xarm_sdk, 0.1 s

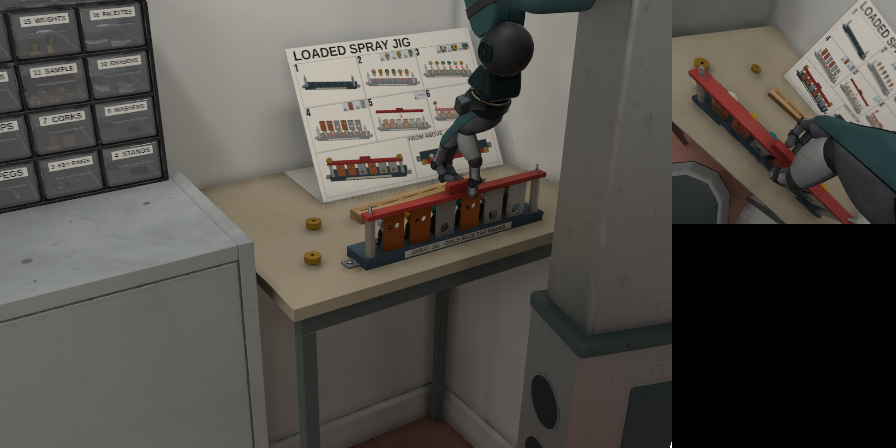R 301 68 100, -25 -11 -96, 92 28 -27, 24, tips 16 39 124, 23 78 103, 4 79 108. Base. Camera -722 516 551, 89 -20 -42, -23 -97 -2
arm.set_servo_cartesian([300.8, 67.6, 100.2, -164.1, 1.8, 107.6])
arm.set_gripper_position(210)
arm.move_thumb(15.6, 39.3, 124.1)
arm.move_index(23.2, 77.5, 102.7)
arm.move_middle(4.5, 78.5, 107.7)
base.move(0.0, 0.0, 0.0)

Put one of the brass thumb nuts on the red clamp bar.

arm.set_servo_cartesian([302.8, 68.1, 104.1, -164.1, 1.8, 107.6])
arm.set_gripper_position(209)
arm.move_thumb(15.5, 39.8, 124.1)
arm.move_index(23.2, 77.9, 102.7)
arm.move_middle(4.5, 78.9, 107.6)
